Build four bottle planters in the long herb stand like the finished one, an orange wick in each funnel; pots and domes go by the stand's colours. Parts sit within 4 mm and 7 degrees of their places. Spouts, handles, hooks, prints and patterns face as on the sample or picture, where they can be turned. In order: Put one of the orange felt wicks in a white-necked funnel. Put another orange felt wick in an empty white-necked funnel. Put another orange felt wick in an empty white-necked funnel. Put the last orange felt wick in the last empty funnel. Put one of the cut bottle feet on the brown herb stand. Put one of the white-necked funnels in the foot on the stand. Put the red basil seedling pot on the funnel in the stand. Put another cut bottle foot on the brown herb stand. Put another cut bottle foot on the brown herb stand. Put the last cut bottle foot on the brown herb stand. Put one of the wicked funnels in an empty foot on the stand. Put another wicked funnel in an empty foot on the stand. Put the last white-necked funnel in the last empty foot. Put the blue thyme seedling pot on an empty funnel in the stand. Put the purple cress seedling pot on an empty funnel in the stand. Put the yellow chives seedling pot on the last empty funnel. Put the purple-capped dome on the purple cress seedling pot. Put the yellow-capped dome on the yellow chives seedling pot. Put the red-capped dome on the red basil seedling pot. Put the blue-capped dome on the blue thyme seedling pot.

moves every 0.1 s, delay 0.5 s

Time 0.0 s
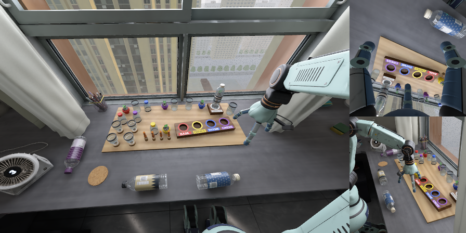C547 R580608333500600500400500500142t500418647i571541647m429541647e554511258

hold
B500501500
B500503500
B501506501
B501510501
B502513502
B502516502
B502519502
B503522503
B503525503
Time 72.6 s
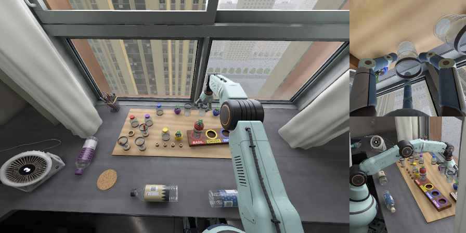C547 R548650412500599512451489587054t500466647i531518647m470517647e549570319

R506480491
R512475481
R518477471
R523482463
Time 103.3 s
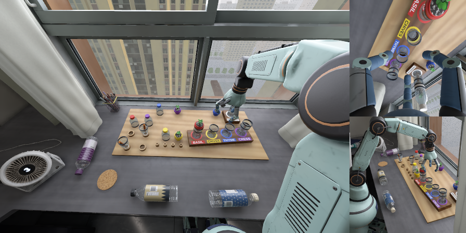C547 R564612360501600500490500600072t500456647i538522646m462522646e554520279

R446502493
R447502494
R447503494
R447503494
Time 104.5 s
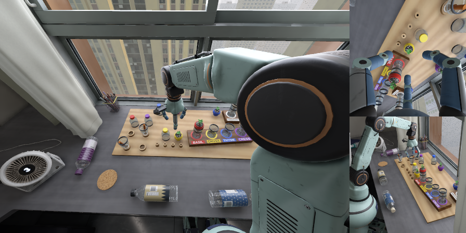C547 R492616350501600500490500600072t500456647i538522646m462522646e533522279

R447504494
R447507494
R449512494
R451518494
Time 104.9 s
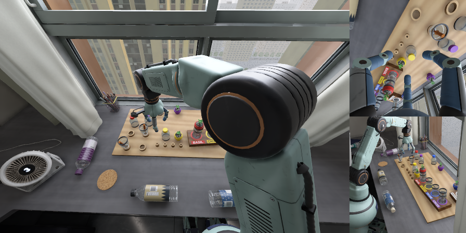C547 R468617347501600500490500599072t500456647i538522646m462522646e522527282

R453526494
R458531495
R466535496
R474535497
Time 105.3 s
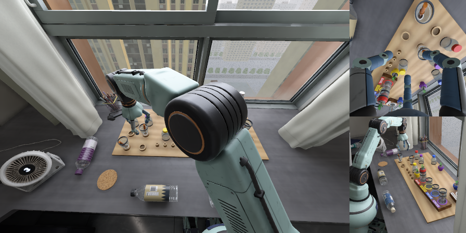C547 R445619344501600500490500600072t500456647i538522646m462522646e508536285

R483527498
R491519499
R496509500
hold
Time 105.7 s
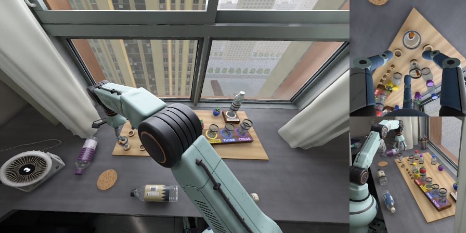C547 R428629341501600499490501599072t500456647i538522646m462522646e494550287

R500500500
hold
R500501500
R500507498
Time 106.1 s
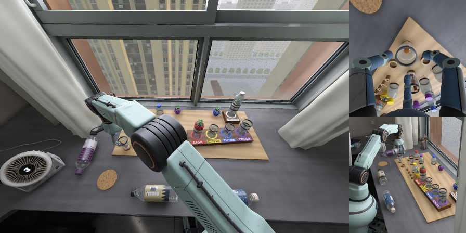C547 R420641340501600500490501599072t500456647i538522646m462522646e488560289

R500514497
R500518498
R500518499
R501512500
hold
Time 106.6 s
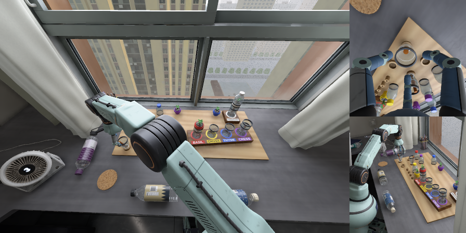C547 R419642340500600500490500599072t500456647i538522646m462522646e487561289

hold
hold
Rt500512500i490494500m510495500
hold
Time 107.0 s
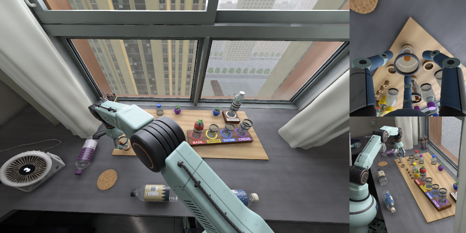C547 R420649339500600500490500599072t500456647i538522646m462522646e487562289

Rt500511500i490495500m510494500
Rt500503499i496498499m504498499
Rt500504499i495497499m505497499
hold
R500496500
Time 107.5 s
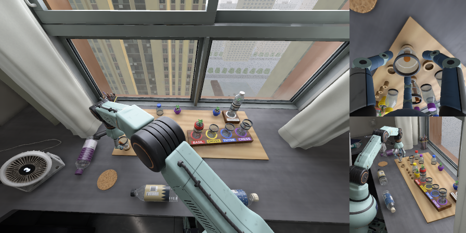C547 R420649339500600500490500599069t500458647i537521646m463521646e487563289

R500489500
R500483500
R500479500
R500473499
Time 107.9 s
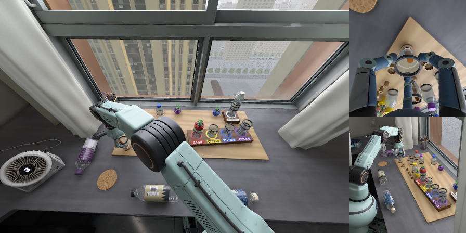C547 R420649339500600500490500599052t500466646i530517646m470517646e487563289

R502465499
R509461498
R520462496
R533471493
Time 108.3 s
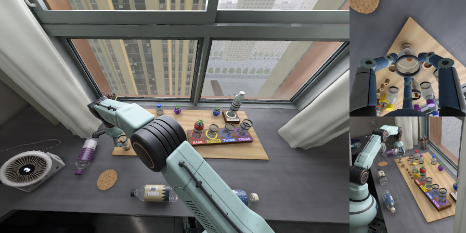C547 R420645339500600500490500599052t500467647i530517646m470517646e487561289

R545480492
R551488492
R553491492
R552491494
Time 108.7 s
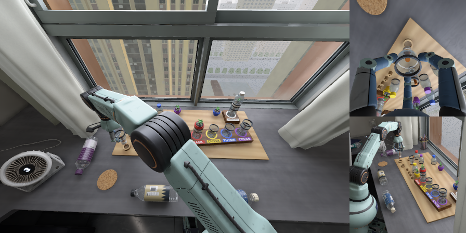C547 R421631339500600500490500599052t500467647i530517646m470517646e490554287

R552491495
R552491496
R552491498
R553491499
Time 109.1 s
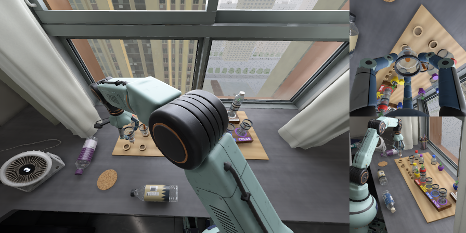C547 R439622336500600500490500599052t500467647i530517646m470517646e504536282

R552491501
R552490502
R553491503
R553491504
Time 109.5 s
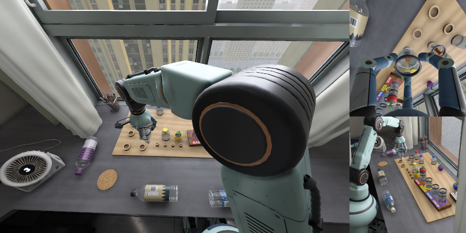C547 R462618334499600500490500599052t500467647i530517646m470517646e520524277

R552491506
R552491508
R552491509
R552491510
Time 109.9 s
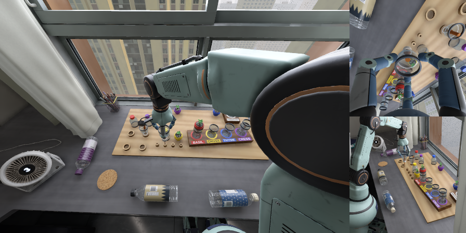C547 R485614334499600500490500599052t500467647i530517646m470517646e533517270

R551491511
R551490513
R551491514
R551491515
